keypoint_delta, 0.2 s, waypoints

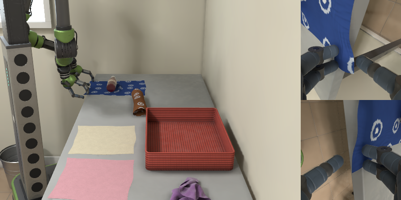R -388 791 2071, 72 70 0, 70 -72 0, 25, tips 0 -19 145, 12 23 147, -12 23 147. L -389 792 2291, 69 70 18, -68 71 -18, 22, tips 0 15 143, 12 -24 145, -12 -24 146. Base. Camera 1587, 0 37 93, 100 0 0

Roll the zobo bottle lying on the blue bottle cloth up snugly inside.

R503497499512489500490512500t500507499i500493499m500493499 L503496501505495502495506499t500501503i500510501m500510501 B500500500
